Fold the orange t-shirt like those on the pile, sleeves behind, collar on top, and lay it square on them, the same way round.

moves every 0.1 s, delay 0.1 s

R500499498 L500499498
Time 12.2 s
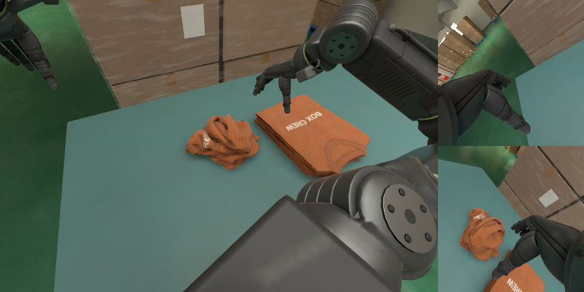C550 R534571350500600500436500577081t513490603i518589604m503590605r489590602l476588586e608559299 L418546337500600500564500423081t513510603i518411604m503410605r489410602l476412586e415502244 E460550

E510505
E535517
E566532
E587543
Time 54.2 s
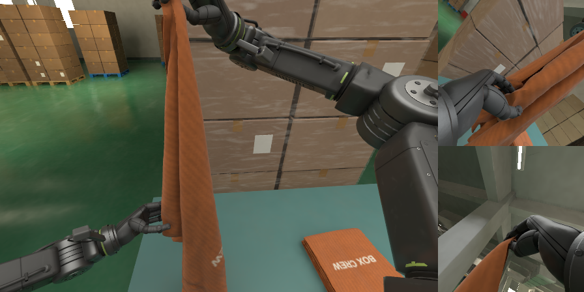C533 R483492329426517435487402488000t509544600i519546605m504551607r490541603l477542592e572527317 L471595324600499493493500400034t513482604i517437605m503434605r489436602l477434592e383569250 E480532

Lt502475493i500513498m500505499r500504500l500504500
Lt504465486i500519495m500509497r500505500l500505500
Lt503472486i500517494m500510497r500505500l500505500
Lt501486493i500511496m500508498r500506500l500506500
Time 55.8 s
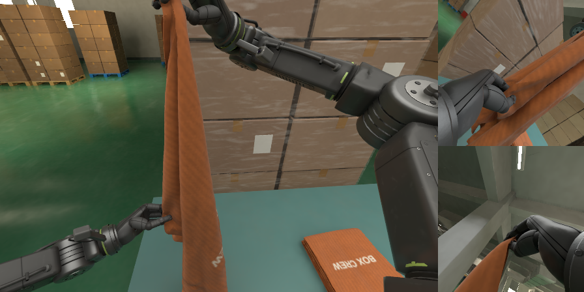C533 R483492329426517435487402488000t509544600i519546605m504551607r490541603l477542592e572527317 L471595324600499493493500400000t514459600i515447605m504448604r489452602l476450592e383569250 E480532

Li496522491r500501500l501501500
Lt501478486r500501500
Lm501509496r500501500
Lt500477486i493521491r500501500l500501500
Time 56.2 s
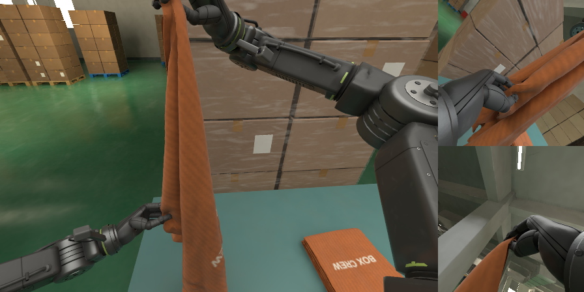C533 R483492329426517435487402488000t509544600i519546605m504551607r490541603l477542592e572527317 L471595324600499493493500400000t517459600i524449606m503449604r489453602l477451592e383569250 E480532

Lr500502500l500502500
Lm500507497
Li498524489
hold
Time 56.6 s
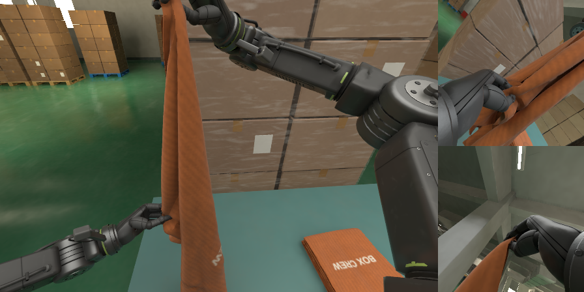C533 R483492329426517435487402488000t509544600i519546605m504551607r490541603l477542592e572527317 L471595324600499493493500400000t513456599i517447606m502451603r489455602l477453592e383569250 E480532

Lt505479486
hold
hold
hold
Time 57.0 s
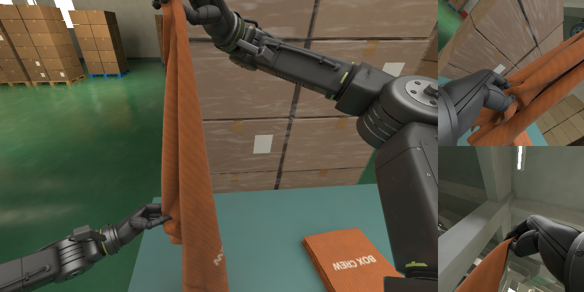C533 R483492329426517435487402488000t509544600i519546605m504551607r490541603l477542592e572527317 L471595324600499493493500400000t513457600i519448606m502451604r489455602l477454592e383569250 E480532

hold
hold
hold
hold
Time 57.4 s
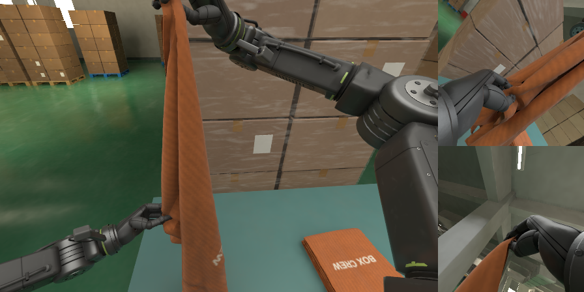C533 R483492329426517435487402488000t509544600i519546605m504551607r490541603l477542592e572527317 L471595324600499493493500400000t513457600i519448606m502451604r489455602l477454592e383569250 E480532

hold
hold
hold
hold
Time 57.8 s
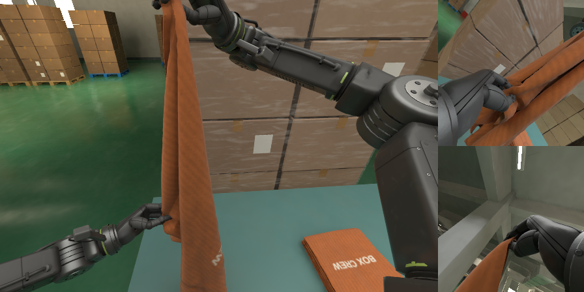C533 R483492329426517435487402488000t509544600i519546605m504551607r490541603l477542592e572527317 L471595324600499493493500400000t513457600i519448606m502451604r489455602l477454592e383569250 E480532

hold
hold
hold
hold
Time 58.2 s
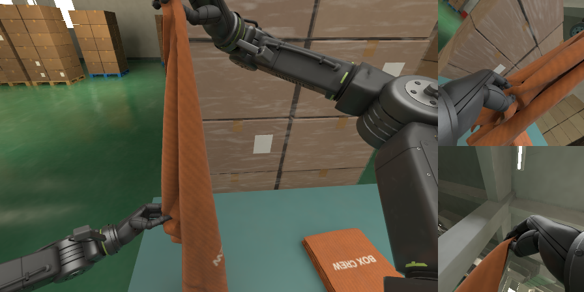C533 R483492329426517435487402488000t509544600i519546605m504551607r490541603l477542592e572527317 L471595324600499493493500400000t513457600i519448606m502451604r489455602l477454592e383569250 E480532

hold
hold
hold
hold
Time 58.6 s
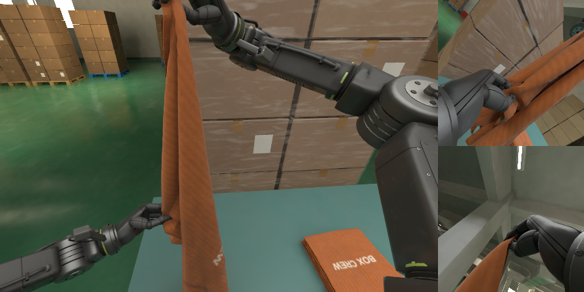C533 R483492329426517435487402488000t509544600i519546605m504551607r490541603l477542592e572527317 L471595324600499493493500400000t513457600i519448606m502451604r489455602l477454592e383569250 E480532

hold
hold
hold
hold
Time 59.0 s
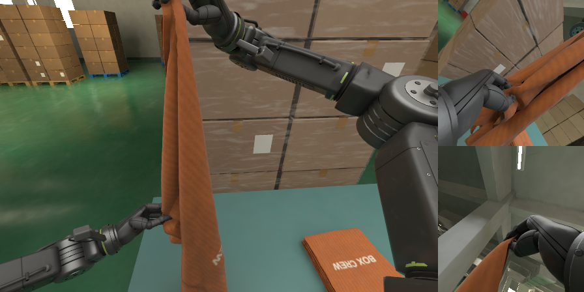C533 R483492329426517435487402488000t509544600i519546605m504551607r490541603l477542592e572527317 L471595324600499493493500400000t513457600i519448606m502451604r489455602l477454592e383569250 E480532

hold
hold
hold
hold
hold
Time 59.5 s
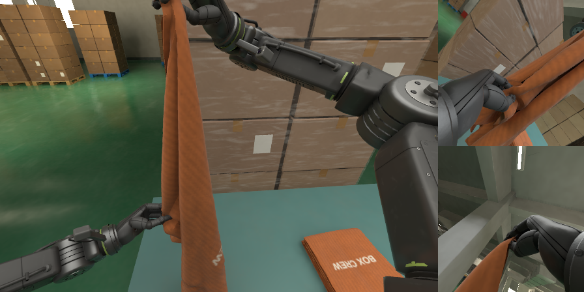C533 R483492329426517435487402488000t509544600i519546605m504551607r490541603l477542592e572527317 L471595324600499493493500400000t513457600i519448606m502451604r489455602l477454592e383569250 E480532

hold
R502499500500502499500 L496495498501499502500
R505499502501506499500 L491490498503499505500
R509499504501510498500 L484483497506498508500
R512499505501514498500e521494489 L480478497507497510500
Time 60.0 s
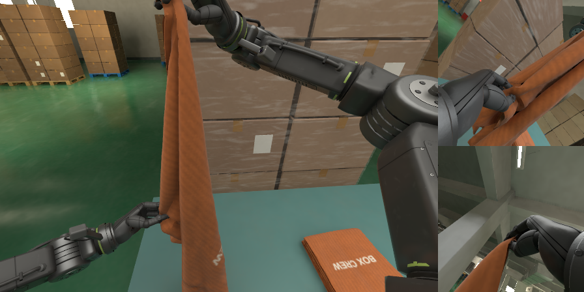C533 R484492330424518438486402489000t509544600i519546605m504551607r490541603l477542592e573527316 L469593324600503494494502400000t513457600i519448606m502451604r489455602l477454592e383567249 E480532

R513500507501516498500e523492486 L478475497508496510500
R513500508501517498500e523490484 L477473497508496511500
R512500508501517497500 L477473497509496511500
R511501509501517497500 L477472498509497511500
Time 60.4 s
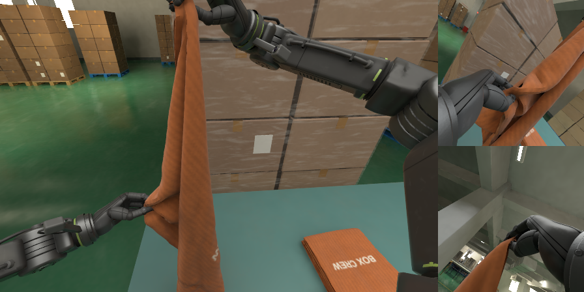C532 R488493333414521453482402491000t509544600i519546605m504551607r490541603l477542592e581524312 L461586324599516499498510401000t513457600i519447606m502451604r489455602l477454592e379560243 E480532

R511501508501517497500 L477472498509497511500
R512501508501517497500m500485492 L478472498508497511500
R512501507501517497500 L480472498508496511500
R512502507501517497500 L480472498508496511500
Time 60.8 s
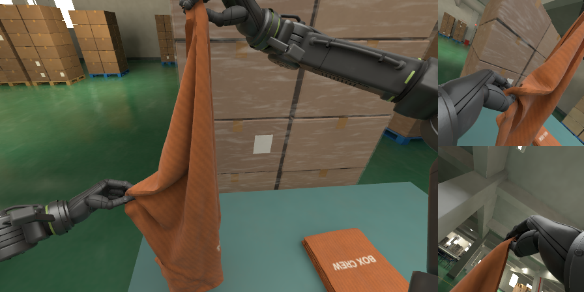C532 R491493337407524472477403494000t508544600i519546605m502550607r490541603l477542592e589524307 L453577323596529506500520402000t513457600i519447606m502451604r489455602l477454592e377551237 E480532

R511502507501517497500 L481471498509496511500
R510502507501517497500t510524484r500499500 L481471498509497511500
R509502507501517497500 L482471499509497511500
R509502507501517497500 L483471499509496511500
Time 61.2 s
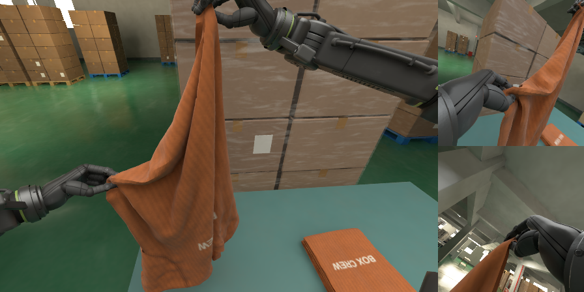C532 R494494341404527491473404499000t507544600i519545605m500550607r490540603l477542592e596525302 L446567324591540514501531405000t513456600i519447606m502451604r489455602l477454592e376543231 E480532

R510502507501518497500 L484471499508496511500
R510502506501517497500 L485470499508496511500
R509502506500516497500 L486470498509495511500
R508502506500515498500 L486470498510493511500
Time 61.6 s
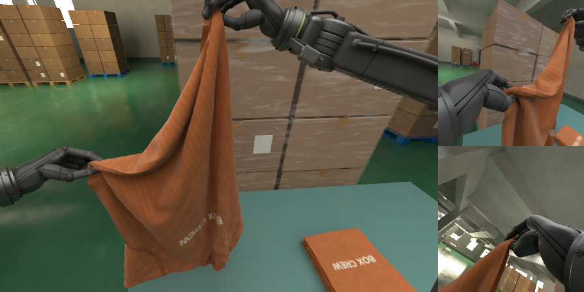C532 R498495345405530511470405504000t507544600i519545605m500550607r490540603l477542592e601526298 L440558324584550522501540408000t513457600i519447606m502451604r489455602l477454592e377535226 E480532

R508503506499515498500 L487470499510491511500
R508503507499515498500 L487469499510490510500
R508503507499514498500 L487469499510490510500
R508504506499514498500 L488469498510490509500
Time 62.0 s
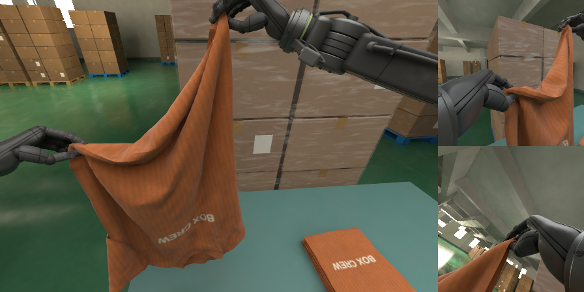C532 R500497349410533528469405510000t507544600i519545605m500550607r490540603l477542592e605528295 L435548325574557537504551414000t513456600i519447606m502451604r489455602l477454592e378529220 E480532

R508504506499514498500 L488469499510490510500
R507505506499514497500 L489469499510490510500
R507505506499514497500 L489469499510490510500m502508497
R507505506499514498500 L490469499511490510500
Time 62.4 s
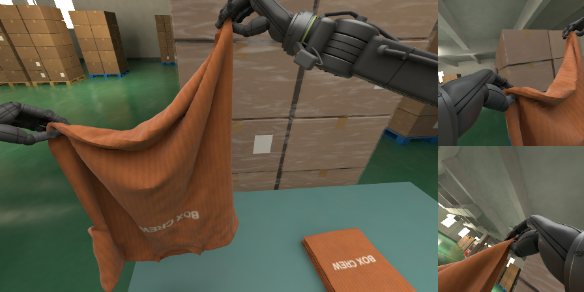C532 R503498352416535542469406516000t507544600i519545605m500550607r490540603l477542592e607529293 L430537326561560552507561421000t513456599i519447606m502451604r489455602l477454592e380524215 E480532

R507505506499514498500 L490468499511490510500
R506505506499514498500e501500499 L491468499510490510500
R506506506499514498500 L491468499510490510500r500501500
R506506506498514498500 L492468499510490509500
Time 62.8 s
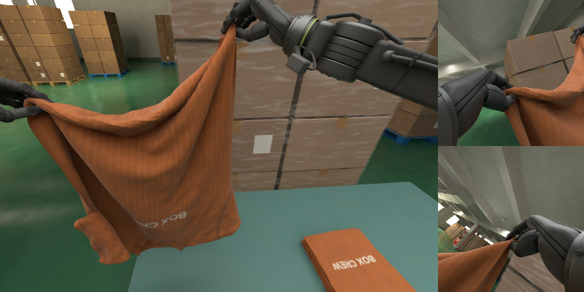C532 R506501355425538555470407523000t507544600i519545605m500550607r490540603l477542592e608530293 L426527326547559566508571430000t514457600i519447606m503451604r489455602l477454592e383519211 E480532

R506506506498514498500 L493468500511490509500
R505506506499514498500 L493467500511490510500e505492498
R505507506499514498500 L493467500511490510500e504494500
R505507505499514498500 L494468500510490510500e504495501
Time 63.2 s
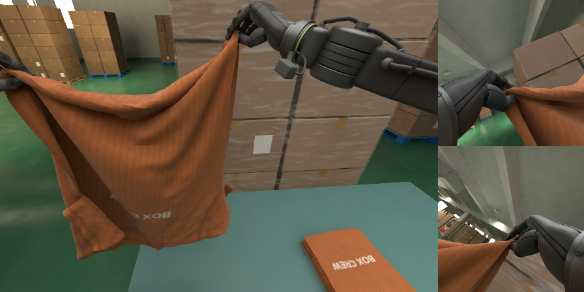C532 R508503358436540566472408529000t507544600i519544605m500550607r490540603l477542592e607530292 L423516327532554578507580441000t513456600i519447606m503451604r489456602l477454592e385515209 E480532

R504506504499512498500 L495473500508492508500e503496502
R503504503499510498500 L497478499507494506500e502498503
R502502501 L499487499504496503500e500499503
hold
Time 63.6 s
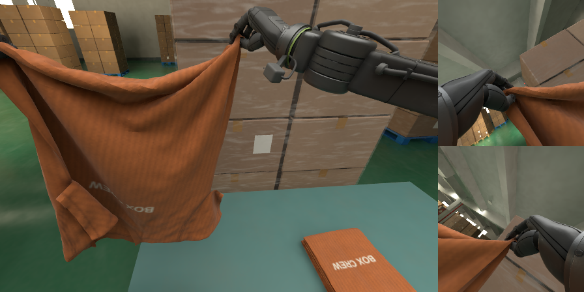C532 R510505360447542573475409534000t507544600i519544605m500550607r490540603l477542592e606528293 L421506328520549585504586449000t513456600i519447606m503451604r489456602l477454592e386513209 E480532

L500498499501499501500
hold
L500499498
hold
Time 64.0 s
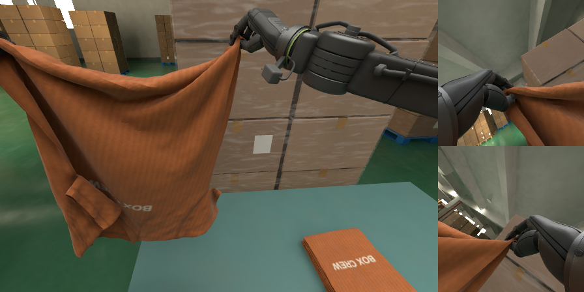C532 R510506361448543574475409534000t507544600i519544605m500550607r490540603l477542592e606528293 L421506328518548586504587450000t513456600i519447606m503451604r489456602l477454592e386513210 E480532

E507500
E527500
E552500
E567500
